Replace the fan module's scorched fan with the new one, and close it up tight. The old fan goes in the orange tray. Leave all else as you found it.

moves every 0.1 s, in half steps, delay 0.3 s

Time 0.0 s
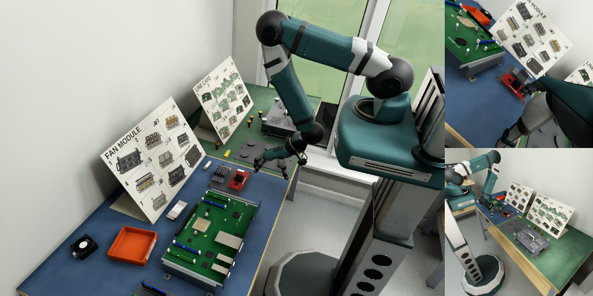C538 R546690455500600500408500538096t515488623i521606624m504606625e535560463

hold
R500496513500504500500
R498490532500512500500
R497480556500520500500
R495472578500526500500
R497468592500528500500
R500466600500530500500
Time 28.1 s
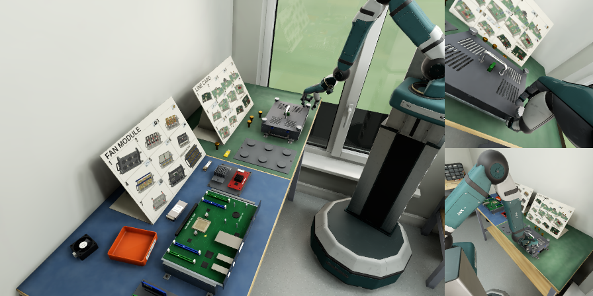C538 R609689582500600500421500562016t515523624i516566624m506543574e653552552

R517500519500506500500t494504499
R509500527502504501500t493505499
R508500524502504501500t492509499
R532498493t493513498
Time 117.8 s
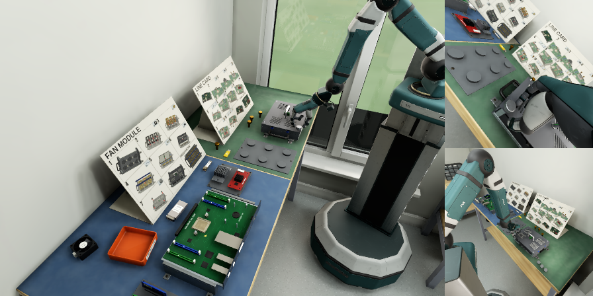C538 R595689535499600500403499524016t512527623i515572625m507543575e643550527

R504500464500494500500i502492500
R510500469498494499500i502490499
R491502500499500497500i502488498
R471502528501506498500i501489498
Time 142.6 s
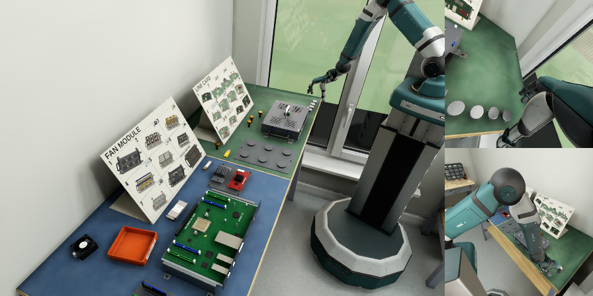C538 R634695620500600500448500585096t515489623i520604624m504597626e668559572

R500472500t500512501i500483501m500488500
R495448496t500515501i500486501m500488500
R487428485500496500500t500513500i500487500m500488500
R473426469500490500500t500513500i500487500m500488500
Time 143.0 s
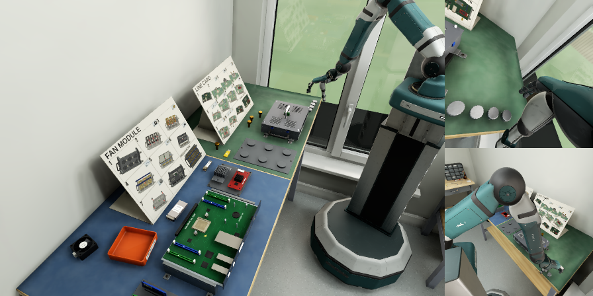C538 R634693620500600500448500585091t515492624i521597625m504598625e668557571

R451448450500484500500t500513500i500488500m500488500
R434474435498478499500t500512500i500488500m500488500
R426490428499476497500t500510500i500489500m500488500
R425498426500476500500t500510500i500495500m500489500
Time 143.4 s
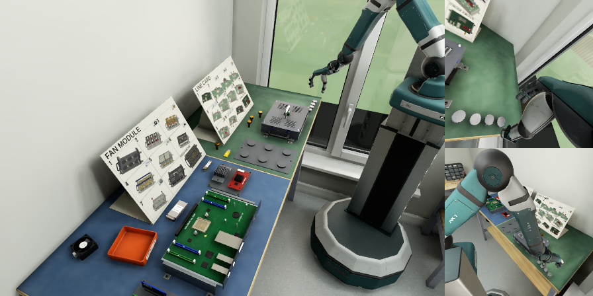C538 R630679615500600501443499582058t515509624i521580625m504583625e670546561

R425500421500476500500t500509500i500496500m500495500
R425500421500476500500t500503500m500496500
R424500423500476500500t500503500
R424502423500476500500i500497499
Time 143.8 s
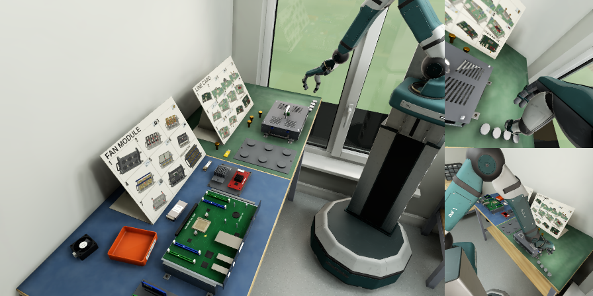C538 R614677600501600501429500571033t515522624i521569625m504570625e663545553

R425502421500476500500i500499500
R427500422500476500500
R429498426500478500500i500501501
R437504434500480500500i500501500
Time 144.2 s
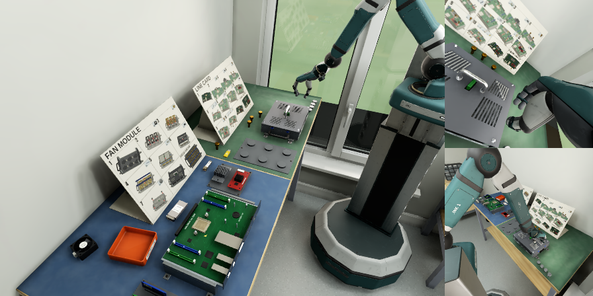C538 R599677584501600501417500556026t515525624i521566625m504567625e655546546

R455516451499486502500
R473528469499492502500
R487532485
R495528493
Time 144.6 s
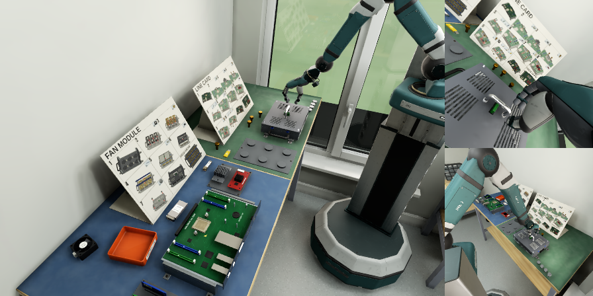C538 R585678569502600502409501543026t515526624i521567625m504567625e649549540

R499516497
hold
hold
Rt500504500i500497500m500496500
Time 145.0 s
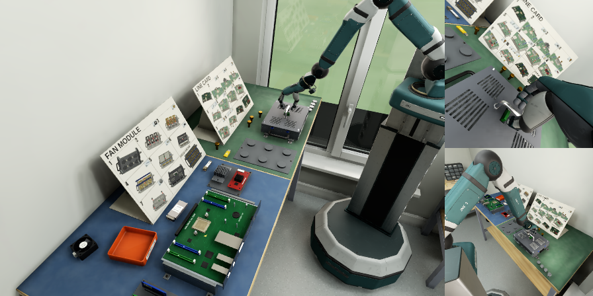C538 R582684566501600502409500541026t515526624i521567625m504567625e645553540

Rt500505500i500495500m500495500
Rt500505500m500495500
Rt500505500i500495500m500495500
Rt500504500i500495500m500495500
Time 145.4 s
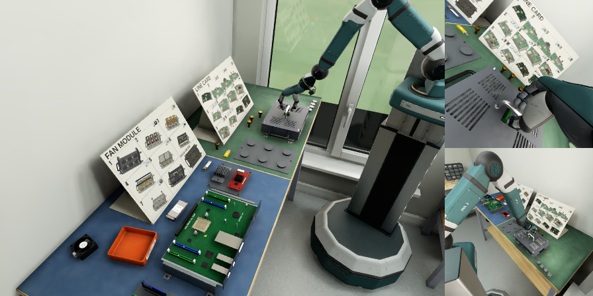C538 R582684566501600502409500541023t515528624i521566625m504565625e645553540

Rt500504500i500495500m500495500
Rt500505500i500495500m500495500
Rt500505500i500495500m500499500
Rt500501499i500498499m500498499
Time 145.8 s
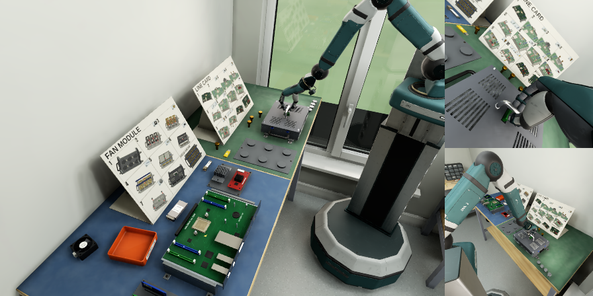C538 R582684566501600502409500541011t515533624i521560625m504559626e645553540

Rt501509497i500494498m500496498
Rt502516494i499490496m500493497
Rt502520493i499488495m500493497
Rt502519493
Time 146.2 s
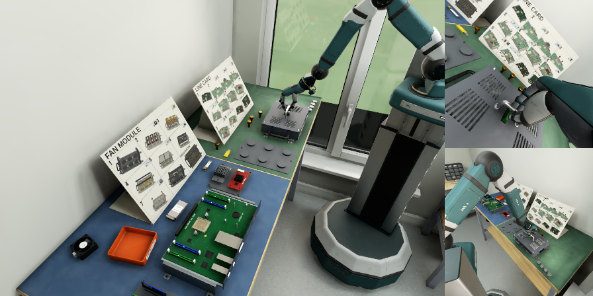C538 R582684566501600502409500541007t515535625i521557626m504557626e645553540

Rt502519493i500488495m500493497
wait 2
R500486500
R498472499
R499458497
R497452488500498500500
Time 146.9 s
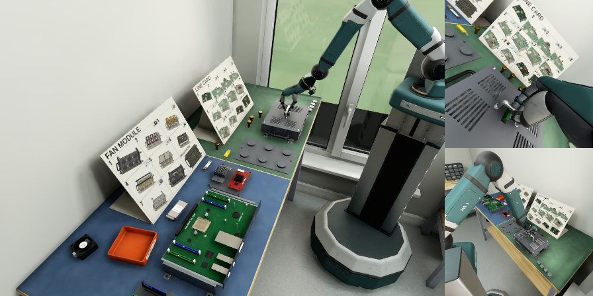C538 R582683566501600502409500541005t515536624i522556625m503556625e646552540

R488464456500490500500
R479484425500482500500
R476494408500480500500
R473496405500480500500
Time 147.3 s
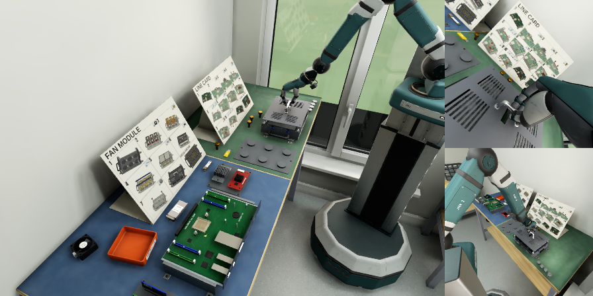C538 R581675562501600502407500538005t515536624i522556625m503556625e650546536

R474498403500478500500
R475500401500478500500
R473500400500480500500
R473498400500480500500
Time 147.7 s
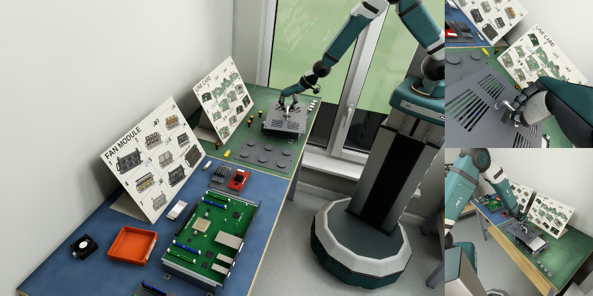C538 R576674542501600502402500522005t515536624i522556625m503556625e647546527

R473498400500480500500
R475498401499480502500
R475498401499480502500
R475498401500480500500
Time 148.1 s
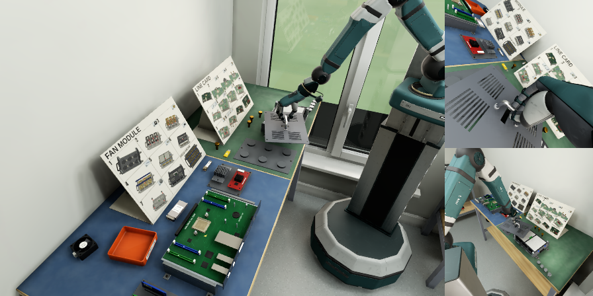C538 R570675522501600502400500506005t515536624i522556625m503556625e645547518

R473498400498480499500
R475500401498482499500
R479516410500484500500
R481536424499486502500
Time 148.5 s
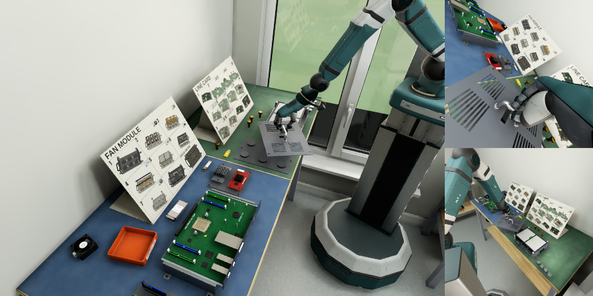C538 R564674501500600502400500491005t515536624i522556625m503556625e642549509

R489564455
R497582483
R502572496
R502550501
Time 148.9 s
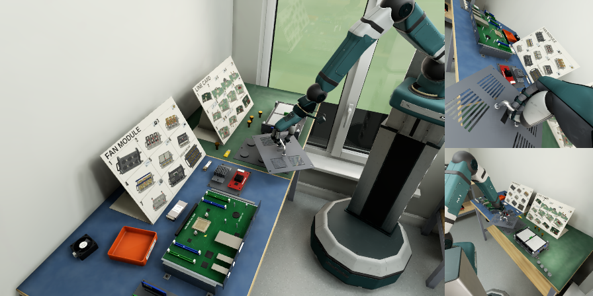C538 R560683486500600502402500481005t515536624i522556625m503556626e636557501

R502530501
R502518501500500500500i498488495m501492496
R500508500
hold
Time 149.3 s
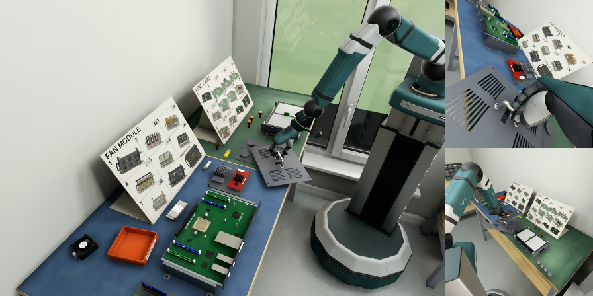C538 R560695485500600502402500482005t515536624i522556625m503556626e631566500

hold
R500500500
hold
R500500500
hold
R500498500
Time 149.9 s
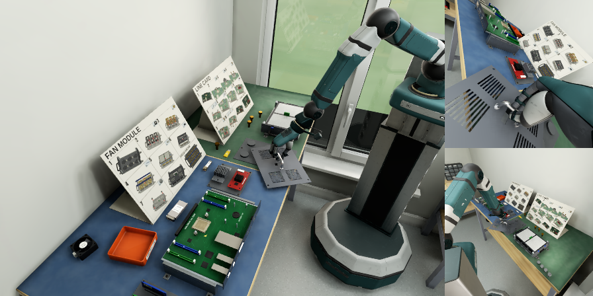C538 R560696485500600502402500481005t515536624i521556625m504556625e631566500

hold
hold
hold
R500500500t501514495i499492497m501495498
Rt500504499i500498499m500499499
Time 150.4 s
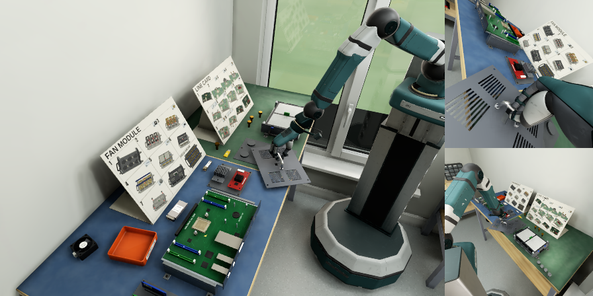C538 R560695485500600502402500481005t515536624i520556625m504556625e631566500

Rt500499500i500501500m500501500
Rt500497500i500503500m500503500
Rt500495500i500505500m500506500
Rt500494500i500507500m500508500
Rm500505500
Rt500498500i500503500
R500498500t500494500i500506500m500506500
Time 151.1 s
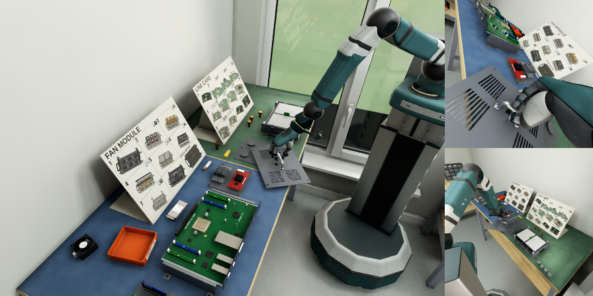C538 R560695485500600502402500481016t515531624i521561625m504562625e631566500

R500486500t500490500i500510500m500510500
R502474501t500491500
R502468501
R502472501
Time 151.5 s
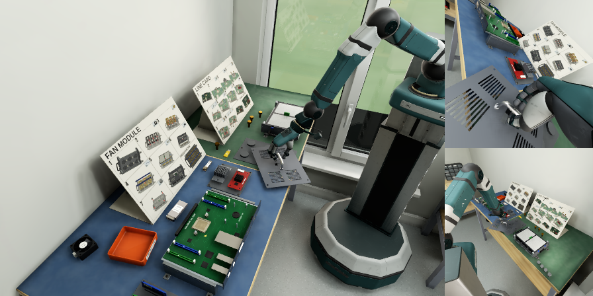C538 R560694485500600502402500481029t515525625i521569625m504569625e631565500

R500484500
hold
hold
hold
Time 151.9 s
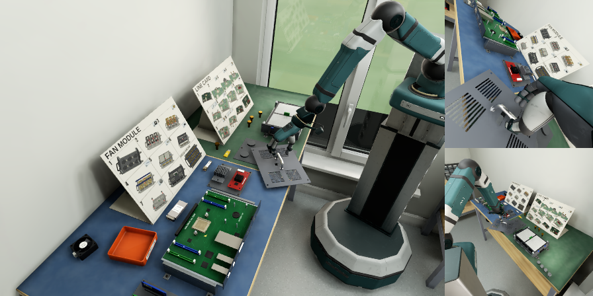C538 R560689485500600502402500481040t515519624i521574625m504574625e634561501

Rt500496501i500506502m500495497
Rt500486502i498516502m500480485
Rt500476500i496524500m501473469
Rt501474498i495524497m502476456
Rt500481497m502488468
Rm501499483
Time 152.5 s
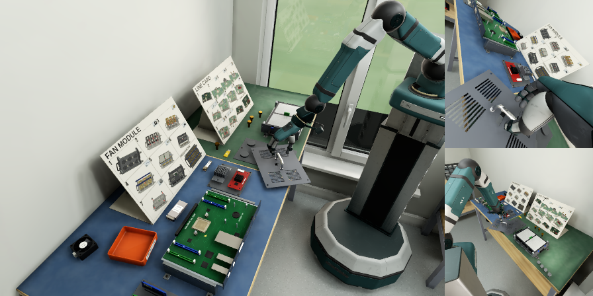C538 R560689485500600502402500481047t515511626i520585627m504561616e634561501

Ri499502499m500500493
Rm500500496
R501494503t500511501i499494501
R503478512500502500500t500517502i500487501
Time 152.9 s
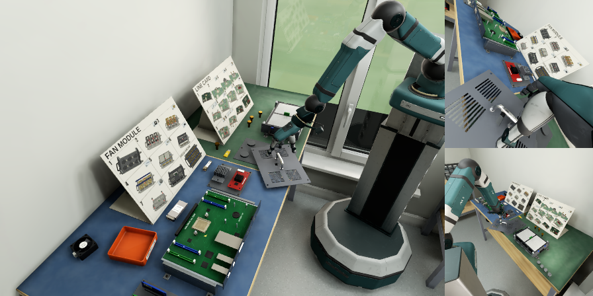C538 R560689485500600502402500481071t515488623i516605624m506544577e634561501

R507464528500504500500t500515501
R518474560500512500500t500512500
R525490590500518500500t500511500i500493499
R527498604500520500500t500513500i500490500
